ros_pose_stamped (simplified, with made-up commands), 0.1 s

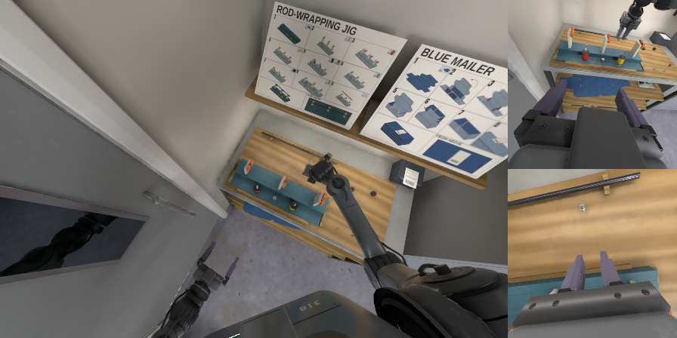R 413 -378 104, 23 -19 -95, -68 -73 -2, 30. L 200 104 201, 60 -68 -42, -75 -66 0, 94. Base. Camera 213 -17 957, 34 -11 -93, -31 -95 0
right_pose: {position: {x: 0.4133, y: -0.3782, z: 0.1043}, orientation: {x: 0.919, y: -0.365, z: 0.143, w: 0.045}}
right_gripper: {position: 0.0303}
left_pose: {position: {x: 0.2005, y: 0.1038, z: 0.2007}, orientation: {x: 0.767, y: -0.350, z: 0.489, w: 0.222}}
left_gripper: {position: 0.0940}
base: {forward: 0.0000, left: 0.0000, turn_left: 0.000}

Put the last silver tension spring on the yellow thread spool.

right_pose: {position: {x: 0.4045, y: -0.3887, z: 0.1011}, orientation: {x: 0.916, y: -0.373, z: 0.138, w: 0.055}}
left_pose: {position: {x: 0.2008, y: 0.1038, z: 0.2007}, orientation: {x: 0.767, y: -0.350, z: 0.490, w: 0.222}}
base: {forward: 0.0001, left: 0.0000, turn_left: 0.000}
